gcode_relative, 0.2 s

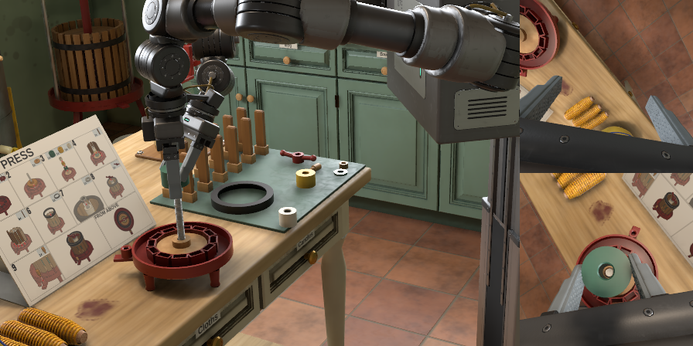R 597 -108 238, 50 28 -82, 50 -87 1, 56. L 594 152 331, 0 0 -100, 0 100 0, 110. Base. Camera 574 1552 916, -8 -92 -39, -99 12 -6

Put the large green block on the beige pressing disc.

T1 G91 G1 X-0.2 Y-0.2 Z-13.1 A0.0 B0.0 C0.0 S46.7
